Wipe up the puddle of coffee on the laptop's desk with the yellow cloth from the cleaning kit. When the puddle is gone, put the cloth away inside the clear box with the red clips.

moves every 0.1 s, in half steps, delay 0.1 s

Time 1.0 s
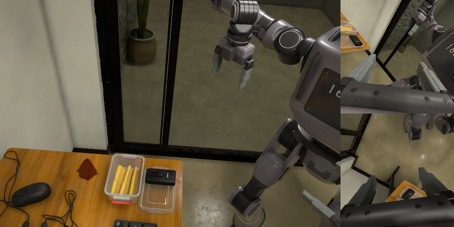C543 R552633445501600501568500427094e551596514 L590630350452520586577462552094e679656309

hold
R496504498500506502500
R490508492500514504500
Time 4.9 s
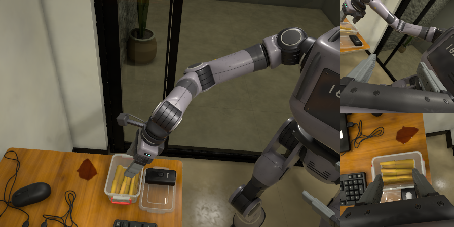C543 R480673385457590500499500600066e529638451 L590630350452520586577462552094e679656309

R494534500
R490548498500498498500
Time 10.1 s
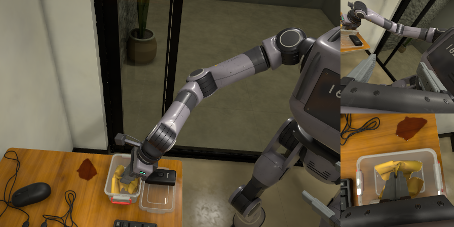C543 R475689385453588498497500600005e532644451 L590630350452520586577462552094e679656309

R492420504
R472428511498494500500
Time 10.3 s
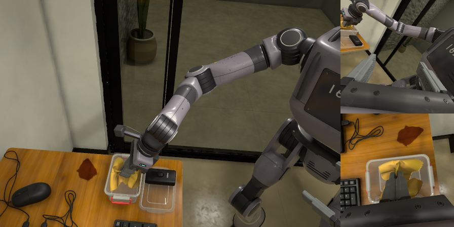C543 R475681385453588498497500600005e531641451 L590630350452520586577462552094e679656309

R445446522496488500500
R423474531494484500500
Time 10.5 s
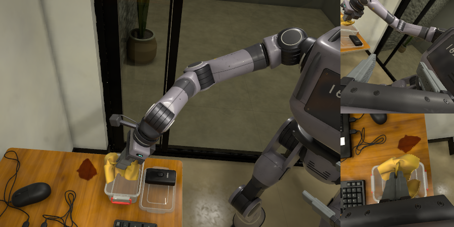C543 R471673387453588496494501600005e529637452 L590630350452520586577463552094e679656309

R411494537492480502500
R407508539490478502500
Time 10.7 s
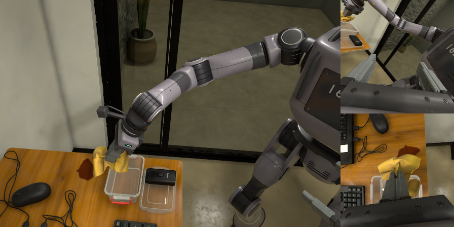C543 R462671390453588491487503599005e528634453 L590630350452520586577462552094e679656309

R411516535492478502500
R427538527494484502500
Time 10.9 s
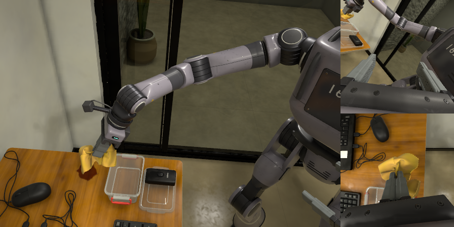C543 R452673394454588484479507598005e527632454 L590630350452520586577462552094e679656309

R451560518496492502500
R474570511
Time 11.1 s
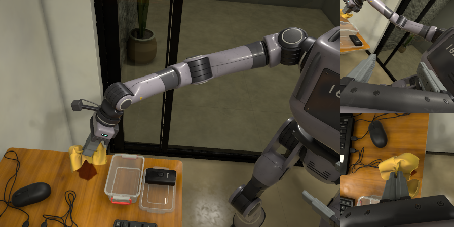C543 R445677397455587480475509596005e527631452 L590630350452520586577462552094e679656309

R488568506
R496560500
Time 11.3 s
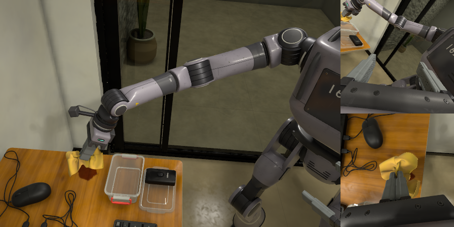C543 R443685398455587480474509596005e527632449 L590630350452520586577462552094e679656309

R498550500
R500536500
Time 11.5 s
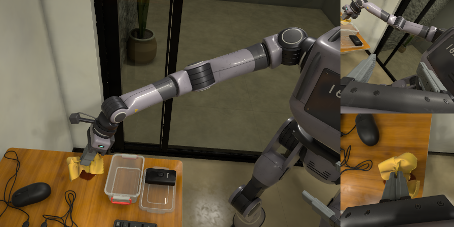C543 R442691398455587480474509596005e528633447 L590630350452520586577462552094e679656309

R502526500
hold
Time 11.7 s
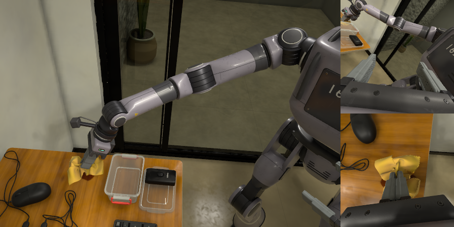C543 R442694398455587480474509596005e529634445 L590630350452520586577462552094e679656309

R500504500
R500502500
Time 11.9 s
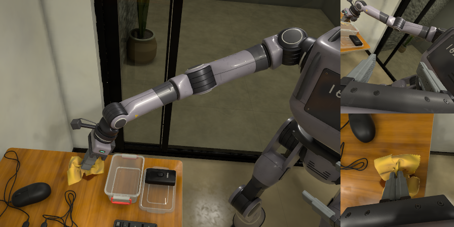C543 R442695398455587480474509596005e529635444 L590630350452520586577462552094e679656309

hold
hold
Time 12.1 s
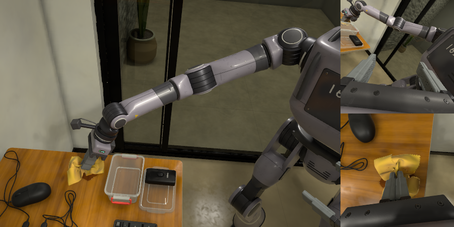C543 R442695398455587480474509596005e529634444 L590630350452520586577462552094e679656309

hold
R498504500500498500500
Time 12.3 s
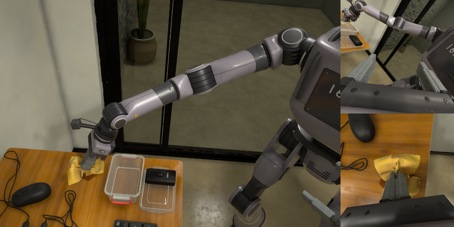C543 R442695398455587480474509596005e529634444 L590630350452520586577462552094e679656309

R498504502
R502504508
